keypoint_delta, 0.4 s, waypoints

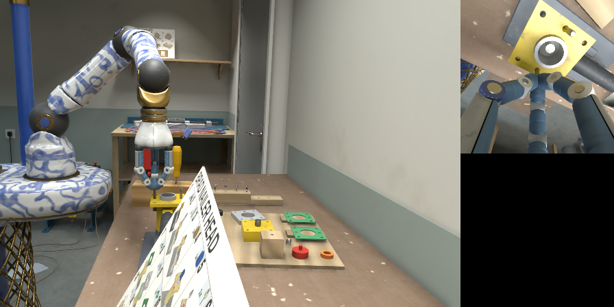R -171 238 864, 1 100 -1, 16 -1 -99, 0, tips 0 -5 146, 5 3 146, -5 3 146. Base. Camera 400, 1 18 98, 100 -3 0

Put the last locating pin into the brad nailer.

R501473500498501500498501500t500505498i493495496m507495496 B500500500
